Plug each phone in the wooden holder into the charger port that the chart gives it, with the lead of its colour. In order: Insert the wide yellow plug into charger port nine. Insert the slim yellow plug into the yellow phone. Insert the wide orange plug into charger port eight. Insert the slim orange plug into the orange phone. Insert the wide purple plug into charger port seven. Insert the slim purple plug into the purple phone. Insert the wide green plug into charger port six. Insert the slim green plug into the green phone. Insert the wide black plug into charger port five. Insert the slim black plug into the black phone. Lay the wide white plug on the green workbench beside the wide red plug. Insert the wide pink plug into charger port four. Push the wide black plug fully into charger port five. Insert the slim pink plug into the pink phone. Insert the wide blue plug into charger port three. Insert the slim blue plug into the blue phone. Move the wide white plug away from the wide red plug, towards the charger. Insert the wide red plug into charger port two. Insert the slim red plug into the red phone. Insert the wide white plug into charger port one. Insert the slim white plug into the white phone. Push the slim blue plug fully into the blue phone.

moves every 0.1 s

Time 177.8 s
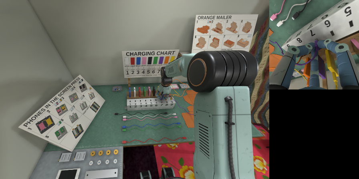C545 R557648375508600502450502587002t500496646i514508644m495504646e551535302

R500503500500495500500
R500504501500491500500
R500504501500491500500
R500505500500494500500
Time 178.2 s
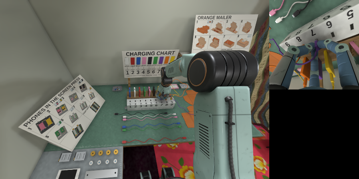C545 R557648375508600503442502581002t500496646i514508644m495504645e551535302

R500505500500503500500
R500505499500513500500
R500506499499517500500
R500506499499516500500
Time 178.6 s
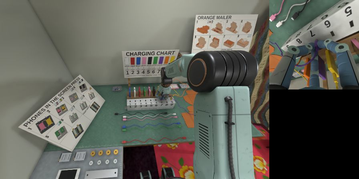C545 R557648375508600503451502587001t500496646i514508644m495504645e551536303

R500506500500506500500
R500507500500495499500
R500508501499486499500
R500508501500483500500
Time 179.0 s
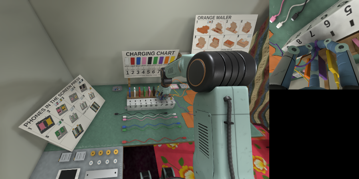C545 R557649375509600502453502589001t500496646i514507644m496504645e551536303

R500508500502494500500
R500506498503507500500
R499505499501511498500
R498505500497510496500
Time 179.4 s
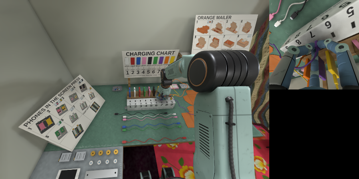C545 R557650375509599505452500588001t500496645i515508644m496505645e551535302

R499506502494502499500
R501506502494494503500
R502506501498493505500
R502506500502495505500
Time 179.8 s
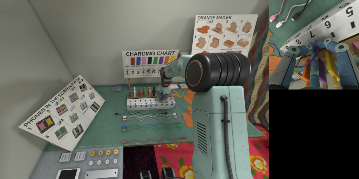C545 R557650375507600500449504586001t500496646i514507644m496504645e552537304

R501506499503499501500
R499506500501502497500
R499505500500502497500
hold
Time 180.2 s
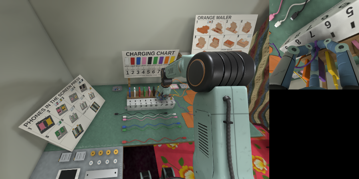C545 R557650375507600503450501586001t500496646i514507644m496504645e551536303

R500506500
hold
Rt500524483i473485481m528482474
R500504500t500514489i480489488m519487483
R500502500t500495498i494498498m500498496
R500501500t500482501i505504502m485507501
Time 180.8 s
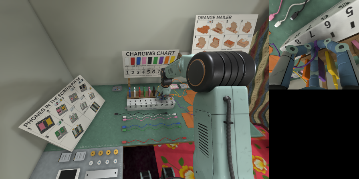C545 R557650375508600503450502587005t500492644i515507644m494503644e551536303

Rt500481502i507505503m484509502
Rt500483502i508506503m485509503
R500499500t500494501i504503502m493504502
R500497500t500499500i501501500
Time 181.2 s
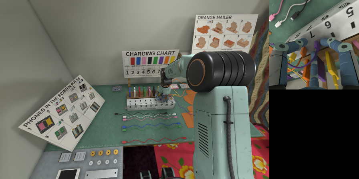C545 R557650375508600502450502587034t500474647i522513647m479512647e551536303

R500495500
R500491500
R500486500
R497481500
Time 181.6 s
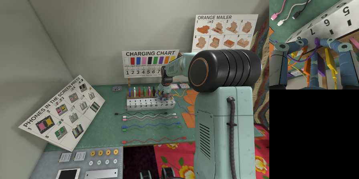C545 R557645375508600503450502587033t500475647i521512646m479512647e551534301

R495478500
R496486500
hold
R500500500
hold
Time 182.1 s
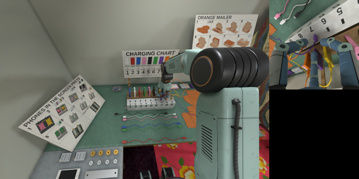C545 R556640375508600502450502587033t500475647i521512646m479512647e551532299

R499498500
R493488500500502500500
R486475498500506500500
R483464491501524500500
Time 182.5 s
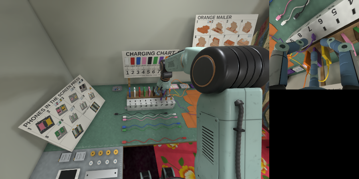C545 R552634374508600502454502589033t500475647i521512646m479512647e550530296

R485460482503543501500
R498471468503552502500
R515487456503553502500
R526498452503552502500
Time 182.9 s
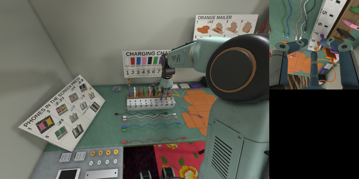C545 R552622361508600501523497597033t500475647i521512646m479512647e550521283

R532503456503552502500
R541508467502553501500
R548513480502553501500
R552517492502552500500
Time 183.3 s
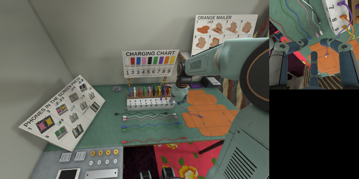C545 R569625346506600500586494551033t500475647i521512646m479512647e554516274

R553518499502552500500
R553518502503552500500
R555519502503553499500
R553518501502552499500
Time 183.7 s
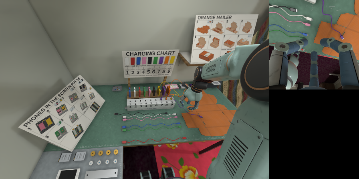C545 R592633346505600499596495474033t500475647i521512646m479512647e562520281

R554518502502552499500
R553519502503552499500
R554520502503553499500
R550524502502551499500
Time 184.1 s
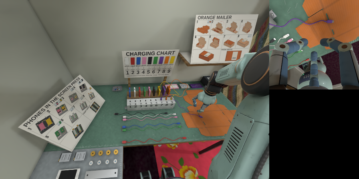C545 R615641346504600498548496412033t500475647i521512646m479512647e574528289

R543531502502547498500
R527536501501529498500
R511537501500510499500
R502531501
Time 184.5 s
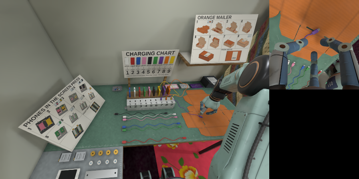C545 R628654346504600497505497400033t500475647i521512646m479512647e584537297

R500521501
R499511500
hold
hold
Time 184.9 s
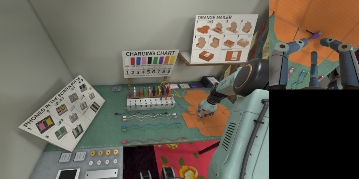C545 R628662347505600497505497400033t500475647i521512646m479512647e585540299

hold
Rt500504501i504502500m503498501
hold
Rt500505501i504502500m504498500
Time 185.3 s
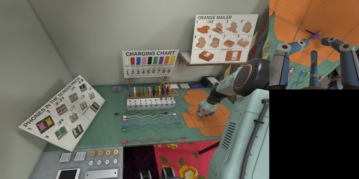C545 R628662347505600497505497400031t500479648i524514646m481511648e585540299

Rt500507499i505503500m505497499
Ri505503500m505497499
hold
Rt500501500
hold
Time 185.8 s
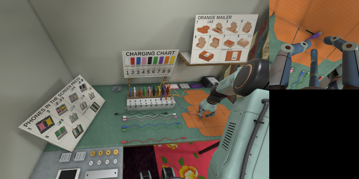C545 R628662347505600497505497400027t500485647i529517647m486508647e585540299

hold
R498507504501500500500
R496514508
R497515507
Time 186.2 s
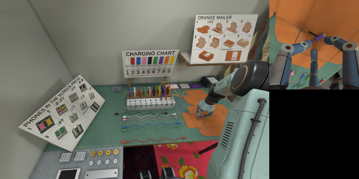C545 R627665348505600498505497400027t500485647i530517647m486508647e586542301

R498513504501499500500
R499511501
R500507500
R501504499
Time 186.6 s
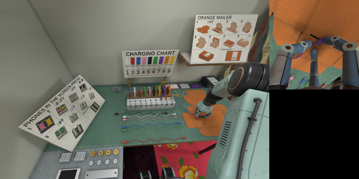C545 R627669349505600499506498400027t500485647i529517646m486508647e586544303

R502503499
R503503499
hold
R501502499i501500501
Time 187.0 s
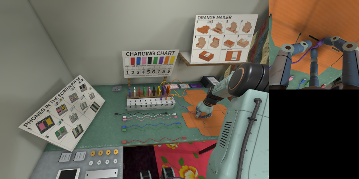C545 R627670349505600499506498400026t500485647i528517646m486508647e587545303

hold
hold
hold
R502502499t500505500i497498501m505497500
R503502499
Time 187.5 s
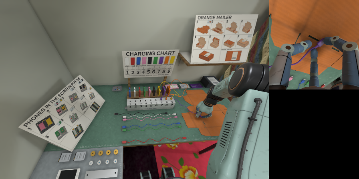C545 R628670349505600499506498400025t500485647i528516646m487507647e587545302

R503501499t500506500i497498501m505497500
R503501498t500506500i497498501m506497500
R503502498t500506500i497498501m506497500
R503502498t500506499i497498500m506497499
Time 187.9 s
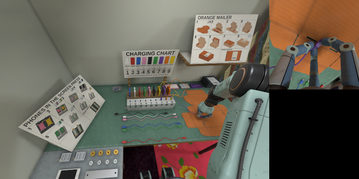C545 R629670348505600499506498400013t500492648i523514646m492504648e588545302

R503501499t500502499i497498501m501499499
R503501499i496497500m501500498
R502499499
R501497499t500503499i499499500m504498498
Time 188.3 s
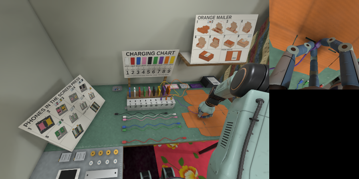C545 R630669348505600499506498400012t500492647i522513647m492504648e588545302

R500493499t500507496i494496497m510495495
R500489499t500509495i491494495m512493493
R500486500t500509495i490494495m512493493
R500486501
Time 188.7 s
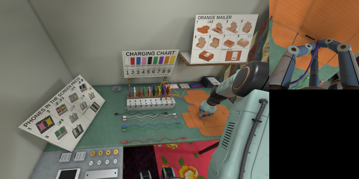C545 R630665348505600499506498400003t500495646i517510644m496504646e587542300

R500491500t500506497i497498499m508494495
Rt500507497i496498499m509493494
hold
hold
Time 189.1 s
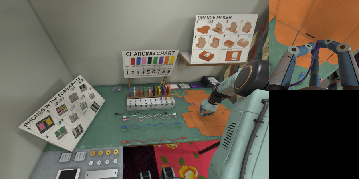C545 R630663348505600499506498400004t500495646i516509644m496505647e586541299

R500499500i496497498
R500497500t500513493i490494495m516488489
R499494500500499500500t500515491i487492493m518487486
R496487500499492500500t500515491i486492492m519486485
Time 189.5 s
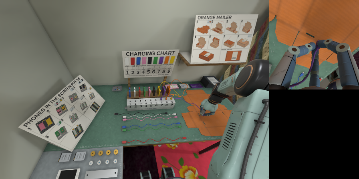C545 R630661348505600499506498400003t500496646i515509644m496505647e586540299

R491480500499482499500t500516490i486492492m520485484
R483475499498468499500t500517490i485492491m521485483
R475472498496455498500t500517489i484491490m522484482
R472470499496450498500t500518489i483490490m523483481
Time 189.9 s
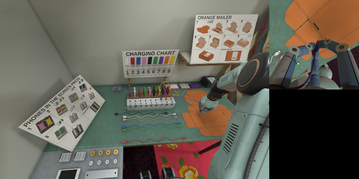C545 R623651347507600498550495413002t500496646i515508644m497506647e579533294

R471470499495448498500t500518488i482490489m524483480
R472470498494449498500t500519487i481489488m524482479
R473471498494450499500t500520487m525482478
R472471500493449499500t500521486i480488487m526481477
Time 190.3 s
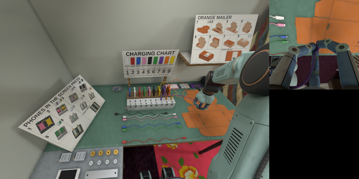C545 R611638347512599498596488473002t500496646i514508644m497506646e569524286

R470472503493448498500i479488486m527481476
R470476510492449498500t500522485i478488485m527480475
R471480518492449498500t500523484i477487484m528480474
R473487526491450499500m529479473
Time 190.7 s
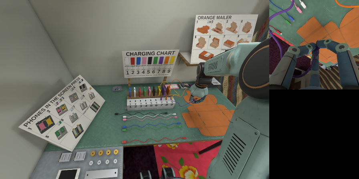C545 R598627351516599498585487550001t500497646i514508644m497506646e562521282

R475492530491450499500t500524483i475486482m530479471
R477496533490450498500t500524482m530478470
R477497533490450498500t500525482i474486481
R477498534490450498500
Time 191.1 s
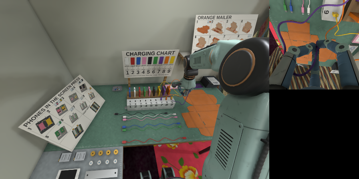C545 R587624365520598498526497597001t500497645i515508644m497506646e559525290

R477498534489451498500
R477498535489454498500
R476497537491460499500
R472497543495476500500
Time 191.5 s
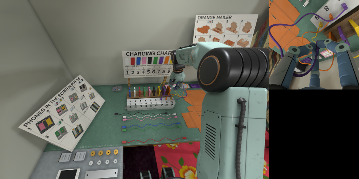C545 R579623378524597497465511593001t500497645i514508644m497506646e555534300

R470498545
R476509536500499500500
R485519524
R493521512
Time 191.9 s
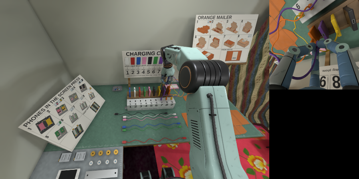C545 R568625395524597497452515587001t500497645i515508644m497506646e552548313

R498518503t500522484i477487484m528479473
R500511500t500518489i483491490m523483481
hold
hold
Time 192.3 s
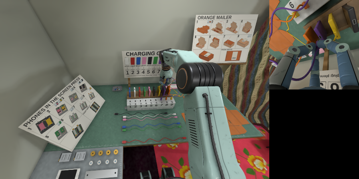C545 R567631397524597498453514587002t500497646i515508644m497506647e551550314

R500500499i482490489m523482480
hold
R501504500501502503500
R501510499502504509500
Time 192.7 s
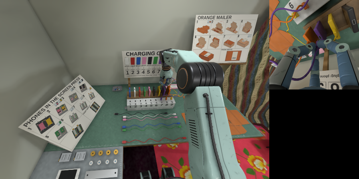C545 R566631397524597498453513587002t500497646i515508644m497506647e552549314

R502512499502504510500t500520487i481489488m525481479
R501508500
R500506500t500518488i482490489m523482480
R499505500t500521486i479489486m526481476
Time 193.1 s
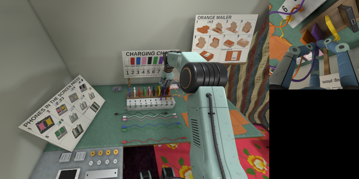C545 R567635397514599499456507589002t500497646i515508644m497506647e554549314

R500505500t500523484i476487484m529479473
R500505500t500526482i474486481m531478469
R500505500
hold
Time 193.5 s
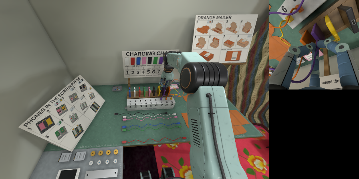C545 R567636397513599499456506589001t500497646i514508644m497506647e554549314

hold
R500505501500495499500
R500506501500491499500
R500506501500491499500
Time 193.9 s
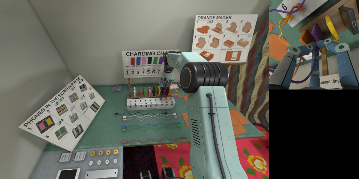C545 R567636397513599501450506586001t500497646i514508644m497506647e554549314

R500507501499494499500
R500507500499503499500
R500507499500513500500
R500508499500518500500
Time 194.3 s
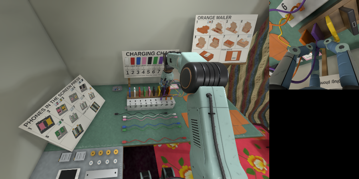C545 R567636397513599501451506587001t500497646i514508644m497506647e554549314

R500508499499516499500
R500508500499506499500
R500508501499494499500
R501508501499485499500
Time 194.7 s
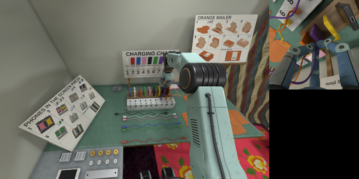C545 R567637397513599499462506592001t500497646i514508643m497506647e554550315

R501508501500483499500
R500508500502494499500
R500508498503507499500
R499508499500512497500t500525481
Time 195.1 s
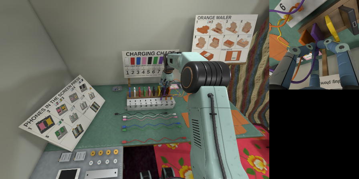C545 R567637397513599503454503589001t500497646i514508643m497506647e554548313

R499508501497510496500
R500508503494502498500
R501507502494494502500
R502507501498493504500
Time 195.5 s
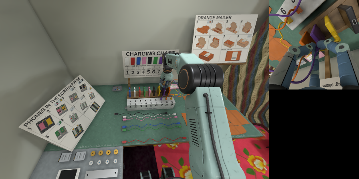C545 R567637397514599497457509590001t500497646i514508643m497505647e554552316

R502507500502495504500
R501507500502499500500
R499506500501502497500
R499506500500502497500
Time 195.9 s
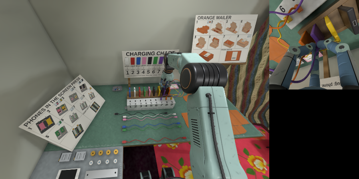C545 R567637397512599500455505589001t500497646i514508643m497506647e555550315

hold
hold
hold
R500507501499497499500
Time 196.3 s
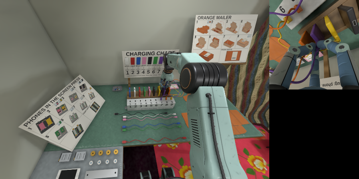C545 R567637397513599500455506589001t500497646i514508643m497506647e554550315

R500508500499495499500
R500508500499501499500
R500509500499507499500
R500509500500504499500
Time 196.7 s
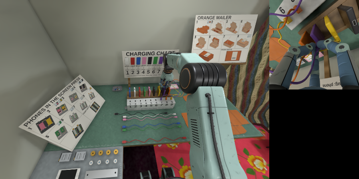C545 R566638397513599500458506590001t500497646i514508643m497506647e554550315

R500508500500499499500
R500508500499498499500
hold
hold
R500506500t500521484i477487484m528480473
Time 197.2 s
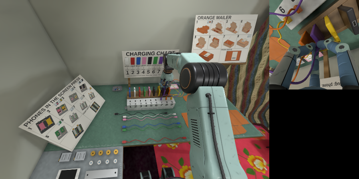C545 R566638397513599500456506590001t500497646i514508643m497506647e554550315

R500504500t500505494i488493494m511490488
R501502500t500486500i502501502m490502498
R501501500t500482501i507505503m482507500
Rt500483502i509506504
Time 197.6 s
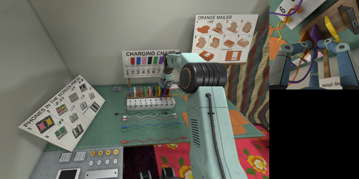C545 R567638397513599500456506590018t500482646i516509645m486508645e554550314

R500501500i509506503m488507502
R499499500i507505503m495503501
R499496500
R500491500i504503502
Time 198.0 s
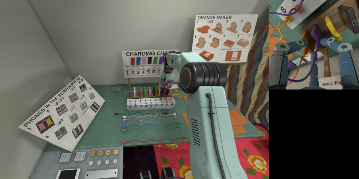C545 R567636397514599499456507590033t500476647i522514647m479512646e554550314

R499486500
R497480500i503501500
R495478500i502500500
R496485500i499498499
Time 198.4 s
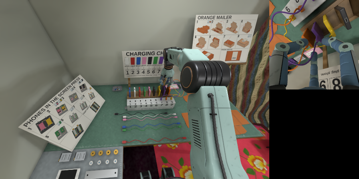C545 R565628397514599500456507590035t500476647i524515648m479512646e554547313

Ri497498499
Ri497498499
hold
R499499500
R493489499
